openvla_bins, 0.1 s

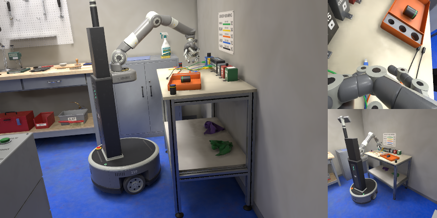R 225 -392 2244, 0 93 -37, -95 -12 -30, 16, tips 0 -17 167, 30 -53 61, 0 22 178, -30 -54 60. Base. Camera 1274, -8 -95 -30

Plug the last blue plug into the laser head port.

134 132 138 126 134 126 26 128 128 128 128 128 128 128 128 128 128 128 128 128 128 128
